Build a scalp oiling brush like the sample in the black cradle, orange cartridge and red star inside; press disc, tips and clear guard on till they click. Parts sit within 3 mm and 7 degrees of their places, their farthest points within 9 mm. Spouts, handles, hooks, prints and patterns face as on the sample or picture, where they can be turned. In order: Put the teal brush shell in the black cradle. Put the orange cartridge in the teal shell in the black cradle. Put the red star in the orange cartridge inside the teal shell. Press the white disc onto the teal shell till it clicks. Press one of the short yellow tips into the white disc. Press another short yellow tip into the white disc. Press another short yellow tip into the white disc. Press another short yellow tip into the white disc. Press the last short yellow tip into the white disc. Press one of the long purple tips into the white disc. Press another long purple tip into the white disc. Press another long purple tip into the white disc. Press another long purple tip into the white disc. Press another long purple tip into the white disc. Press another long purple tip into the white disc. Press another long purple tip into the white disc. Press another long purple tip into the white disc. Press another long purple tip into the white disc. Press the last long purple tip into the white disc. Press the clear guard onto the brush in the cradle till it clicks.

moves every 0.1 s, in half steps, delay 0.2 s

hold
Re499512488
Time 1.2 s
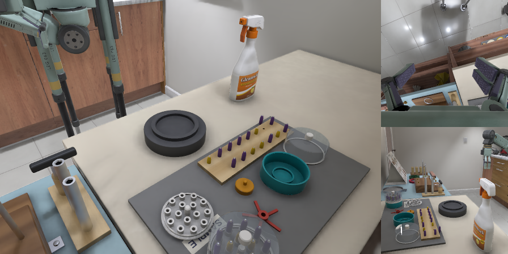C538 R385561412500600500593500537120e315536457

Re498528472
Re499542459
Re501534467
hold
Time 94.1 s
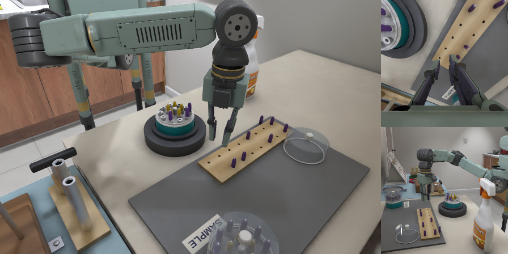C538 R524594356499600501593501464020e435544365

R511522492
R504508497
R500500500499500497500
R500500500
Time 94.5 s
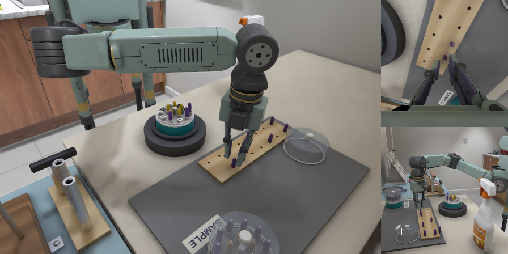C538 R528599354499600500591501458020e439546364

hold
hold
hold
R500512500
R500522500
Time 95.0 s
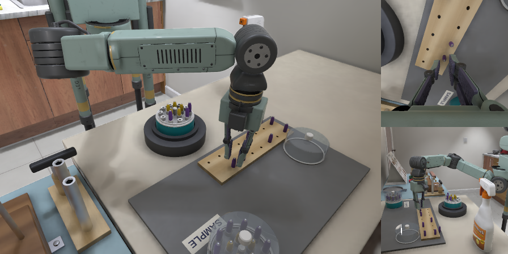C538 R528599354500600500591500458020e438546364

R500526500
R502520501
R500512500
hold
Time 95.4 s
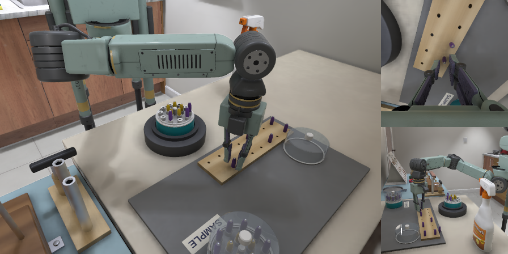C538 R528604354500600500591500458020e438548363

hold
R499500502500500500480
hold
hold
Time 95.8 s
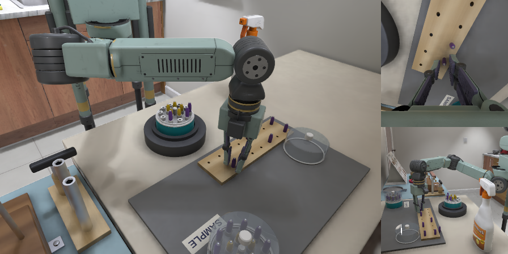C538 R528604354500600500591500458019e438548363

hold
hold
hold
hold
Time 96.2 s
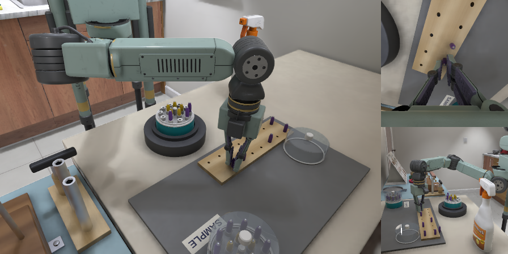C538 R528604354500600500591500458009e438548363

hold
R500496500
R500484500
R500468500
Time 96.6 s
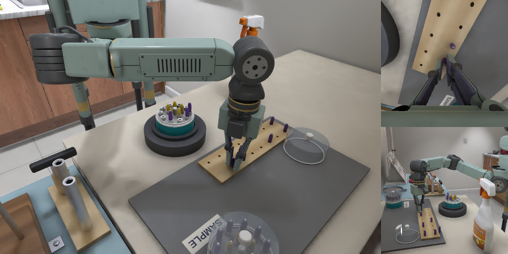C538 R528604354500600500591500458009e438548363

R493452505500506500500
R482440513500514500500
R459436533499522502500
R436436550499528502500e440470517
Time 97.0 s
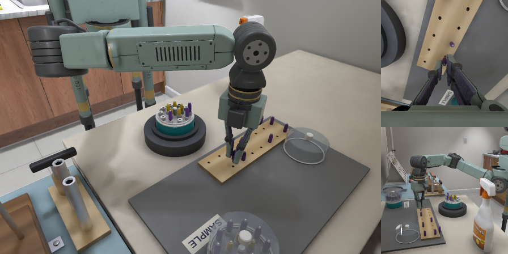C538 R525593356501600500588499452009e436544365

R418442564502532501500e423486515
R412452567502534501500e416486520
R413466566502532501500
R415476566502532501500
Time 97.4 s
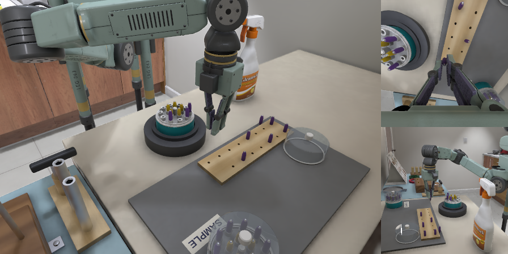C538 R511583367501600499576499436009e422539369

R426492557504532502500e431494525
R444506543504528502500e452520507
R469518525502518501500e473528495
R487522512502510501500e489520495
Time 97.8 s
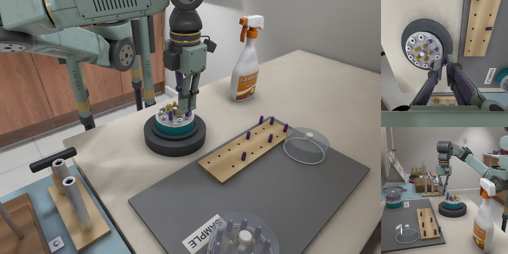C538 R495581379501600500559499420009e407537373

R496516503
hold
hold
hold
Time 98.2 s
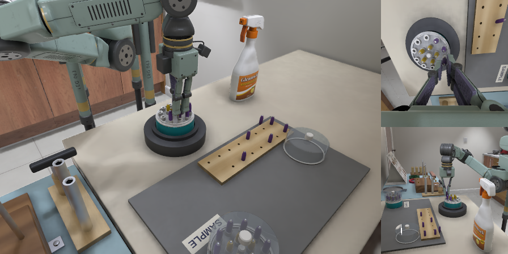C538 R494584380500600500557500418009e405540373

R501504498
R501506498
R500510500
R499514502
R500512500
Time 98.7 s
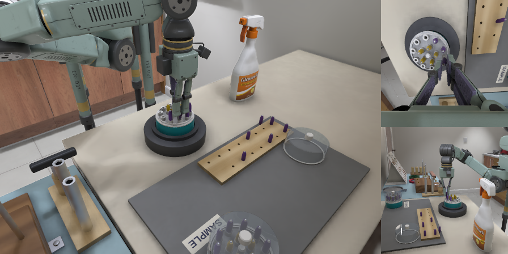C538 R494585379500600500557500418009e405541372

R499508497
R499514497
R500520500
R500518500
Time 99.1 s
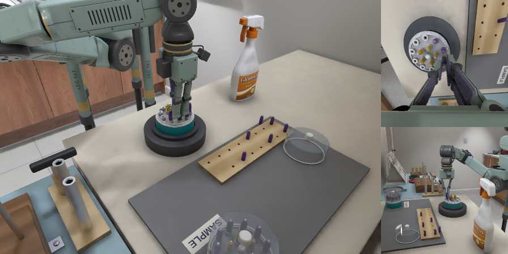C538 R494587379500600500557500418009e405541372

hold
hold
R501504498
R501502498500500500510
R500500500500500500505
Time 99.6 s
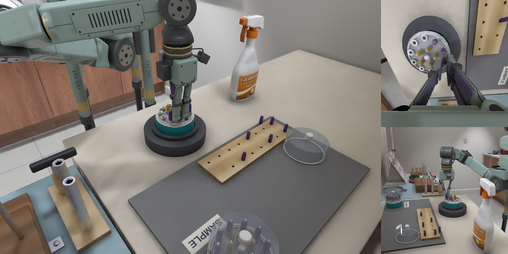C538 R494588380500600500557500418009e405542372

hold
R500500500
R501496498
R503480499
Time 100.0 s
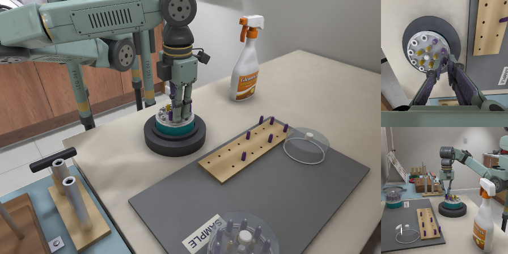C538 R494588380500600500557500418014e405542372

R506460501
R524452501500504500500
R547456501500506500506
R571474502499508502500
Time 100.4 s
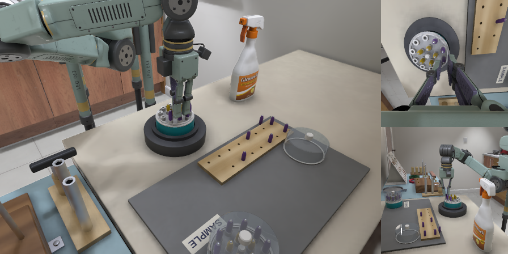C538 R495582379500600500557500418014e408538372

R588490504500508500500e594502474
R597512504500508500500e601518469
R597534503500508500500
R597552503498508499500
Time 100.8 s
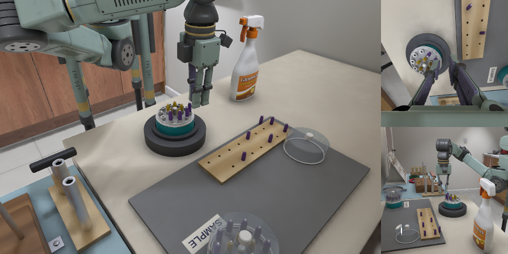C538 R513578380500600501552501414020e426537368

R597562503499508497500
R593566503499510497500
R582564502499510497500
R560558501
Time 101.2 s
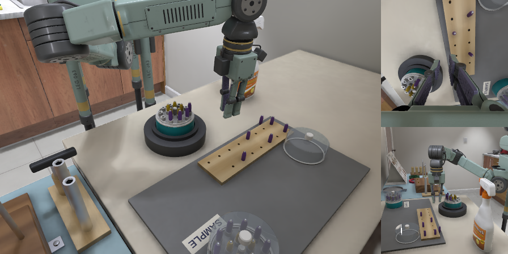C538 R533590381499600501546501411020e445540367

R534546499499504497500
R513528500
hold
hold
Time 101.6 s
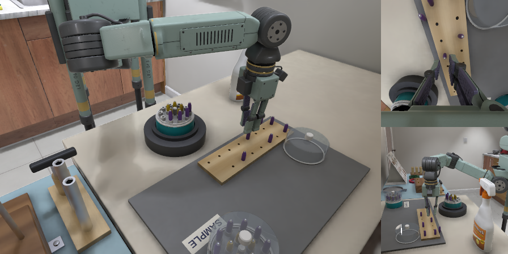C538 R541599382500600500543500410020e453544366

hold
R498512499
R498522499
R498526499
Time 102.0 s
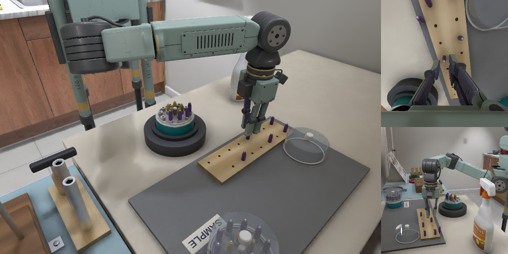C538 R541600382501600500543500410020e452545366

R498520499
R500510500
hold
R500500500
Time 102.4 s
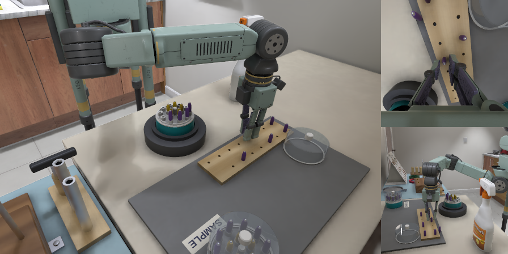C538 R541604382500600500543500410020e452546365

R500500500499500502480
hold
hold
hold
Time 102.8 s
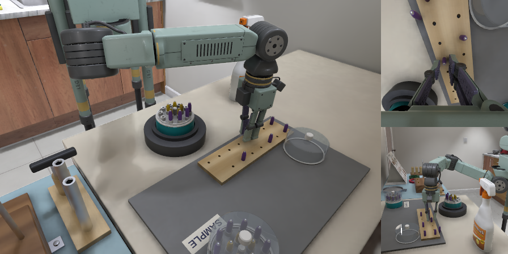C538 R541604382500600500543500410015e452546365

hold
hold
hold
hold
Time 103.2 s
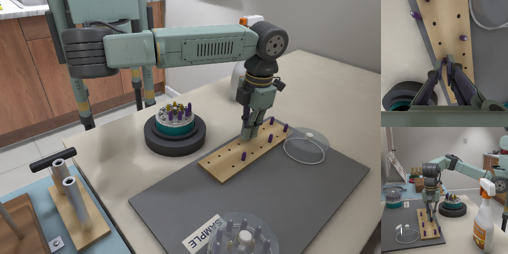C538 R541604382500600500543500410009e452546365

R500492500
R500478500
R496454500
R486430502500502500500
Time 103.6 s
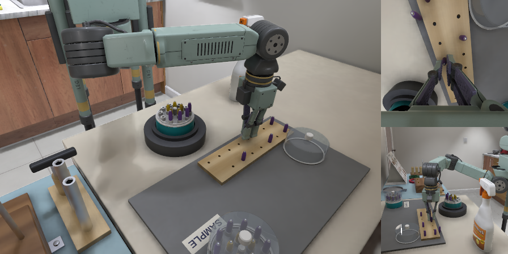C538 R541601382500600500543500410009e452545366

R462418508500504500500
R434424520e443470507
R412436532502502501500e430498496
R403448540502504501500e424506495
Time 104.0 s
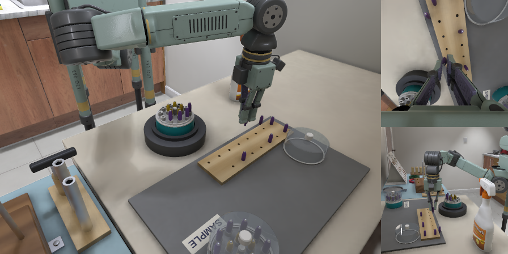C538 R534587383501600499541499409009e445538368

R399454543
R397456544501504503500
R395458539501504503500
R394464527501504503500
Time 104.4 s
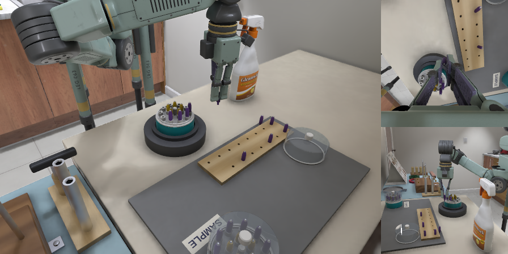C538 R513576392501600499539499408009e428537368

R393480508503504504500e400504525
R391500489503504504500e392520526
R405524474502504501500e401538522
R426544469502504501500e417544518
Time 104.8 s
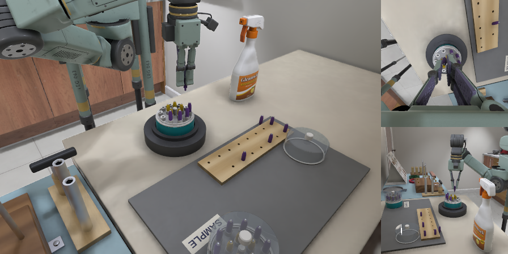C538 R491572394500600499536499407009e407538373

R453552474e442532517
R479550485e468520510
R492536494e486516502
R498518499
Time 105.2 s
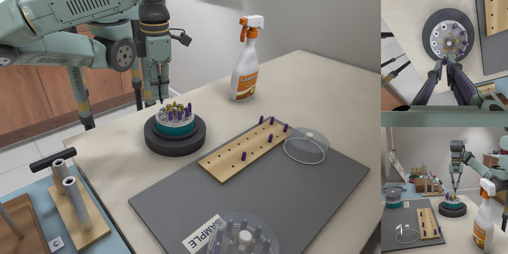C538 R480583388500600500535500406009e394546376

hold
hold
hold
R500502500
R500506500
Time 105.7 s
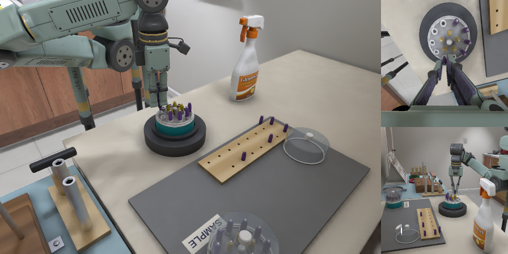C538 R480584388500600500535500406009e394547375

R500512500
R500514500
R498512499
R498510499
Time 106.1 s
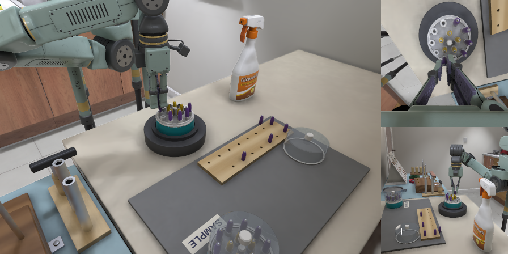C538 R480586388500600500535500406009e393548375

R498514499
R500518500
R500518500
hold
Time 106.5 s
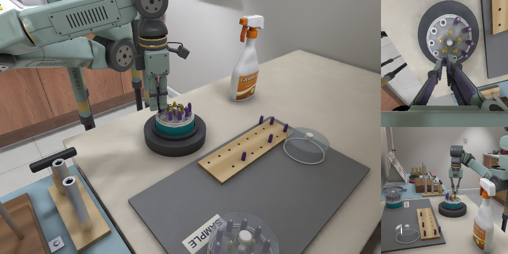C538 R480587388501600500534500406009e393549375

hold
R501504498
R501500498499500502510
R500500500499500502505
R500500500
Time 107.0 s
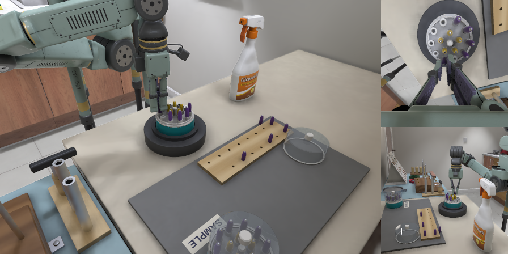C538 R480587388500600500535500406009e393549375

hold
R500496500
R501476498500502500500
R505454498501504498500
